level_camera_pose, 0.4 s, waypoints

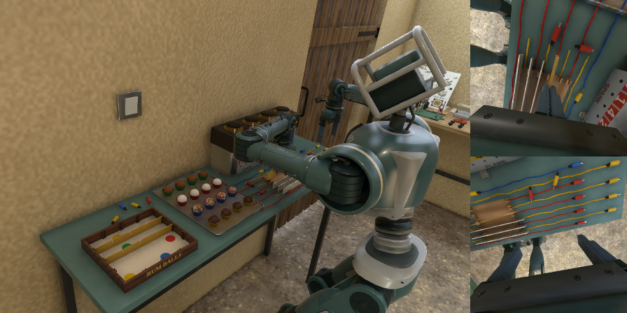R 444 554 1365, 1 100 0, 67 -1 74, 110. L 233 663 1230, 0 100 0, -77 0 64, 2. Base. Camera 731, 4 45 89, 100 -10 0
R611638591501600500567499574110 L558666558500600500423500564002 B500500500

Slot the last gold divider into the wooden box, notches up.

R611638591500600500567500574110 L548661543500600501405499532000
